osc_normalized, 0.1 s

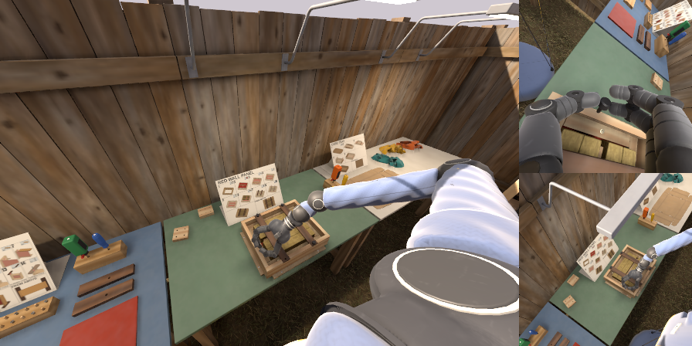R 524 -249 163, 14 75 -65, 86 23 45, 12, tips 0 -19 159, 15 15 160, -15 16 160. Base. Camera 131 -51 932, 71 -37 -60, -47 -88 0

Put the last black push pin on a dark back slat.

[-0.043, -0.060, -0.008, 0.064, 0.005, -0.033, 0.87, 0.000, 0.000, 0.000, 0.000, 0.000, 0.000, 0.000, 0.000, 0.000, 0.000, 0.000, 0.000]
